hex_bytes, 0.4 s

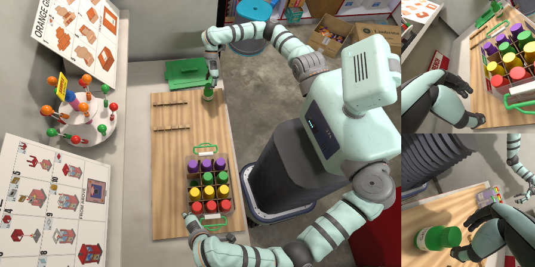R 53 972 741, -28 96 -10, 31 0 -95, 40, tips 13 13 105, 17 65 105, 4 66 106. L -9 899 100, 0 100 0, 55 0 -84, 40, tips 12 -13 105, 18 -65 106, 3 -66 105. Base. Camera 1109, 1 90 44, 100 -1 0

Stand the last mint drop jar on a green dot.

8918059558227FC7F46D17FE7D48007FF83D80080082680180080080080080080080A800800800800800800800800800800800800
